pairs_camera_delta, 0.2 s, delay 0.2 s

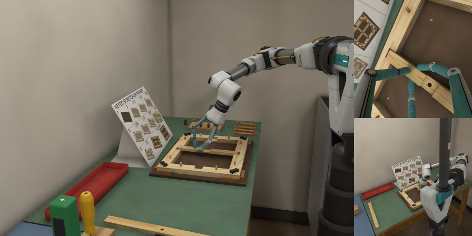R 93 132 1420, -43 83 35, 85 51 -14, 23, tips 0 -13 197, 19 6 199, -20 8 199. Base. Camera 556, -2 -96 -27

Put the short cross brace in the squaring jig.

position x=+0 y=+5 z=+1 rotation rx=+0.1 ry=+0.0 rz=+0.0 grip=-15 thumb thumb_x=+0 thumb_y=+1 thumb_z=+0 index index_x=-10 index_y=-2 index_z=-3 middle middle_x=+10 middle_y=-2 middle_z=-3 | base forward=+0 left=+0 turn_left=+0.0
